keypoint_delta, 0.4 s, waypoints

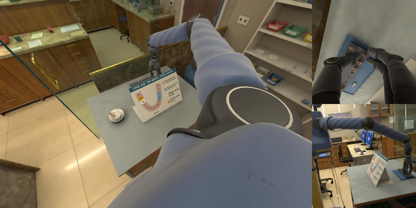R -15 790 971, 0 100 -1, 85 0 -52, 18, tips 0 -21 177, 15 20 178, -15 19 178. Base. Head -45 52. Camera 1726, 0 79 61, 100 0 0

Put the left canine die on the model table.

R500513500505499497497499502t500500500i500500500m500499500
